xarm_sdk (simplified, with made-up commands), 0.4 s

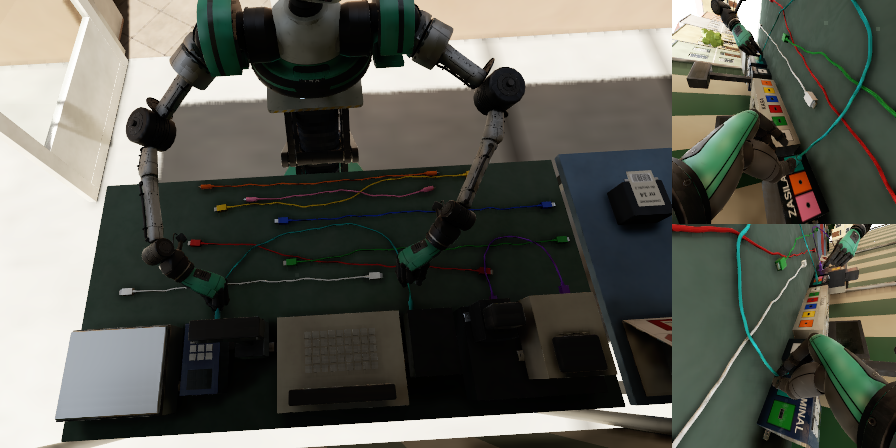R 613 -297 40, 61 -2 -79, 2 100 -1, 0, tips 17 37 125, 16 53 126, 6 44 69, -9 40 61, -21 40 55. L 591 223 82, 62 3 -79, -4 100 0, 11, tips 15 -28 124, 15 -66 126, 6 -43 74, -10 -40 66, -21 -39 59. Base. Camera 823 27 1099, -37 1 -93, 7 100 -2
right.set_servo_cartesian([612.9, -296.6, 39.6, -179.5, 37.7, 179.1])
right.set_gripper_position(0)
right.move_thumb(16.7, 36.7, 125.4)
right.move_index(16.3, 52.7, 125.9)
right.move_middle(6.4, 43.6, 69.2)
right.move_ring(-9.5, 40.3, 61.4)
right.move_little(-20.6, 39.9, 55.0)
left.set_servo_cartesian([591.4, 223.3, 81.7, 179.8, 38.1, -177.9])
left.set_gripper_position(99)
left.move_thumb(15.1, -28.3, 124.5)
left.move_index(15.1, -65.9, 125.7)
left.move_middle(6.2, -43.1, 73.9)
left.move_ring(-10.2, -40.2, 66.0)
left.move_little(-21.2, -39.4, 59.2)
base.move(0.0, 0.0, 0.0)

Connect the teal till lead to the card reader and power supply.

right.set_servo_cartesian([617.8, -294.2, 44.3, -179.5, 38.1, 178.9])
right.move_thumb(15.9, 52.2, 120.0)
right.move_index(18.6, 38.2, 120.5)
right.move_middle(6.3, 43.6, 64.4)
right.move_ring(-10.4, 41.3, 56.9)
right.move_little(-20.7, 40.1, 52.1)
left.set_servo_cartesian([592.5, 223.4, 80.8, 179.8, 38.1, -177.9])
left.move_thumb(15.2, -28.1, 124.5)
left.move_index(14.8, -65.8, 125.5)
left.move_middle(6.2, -43.2, 74.0)
left.move_ring(-10.3, -40.0, 65.1)
left.move_little(-20.8, -39.4, 59.4)
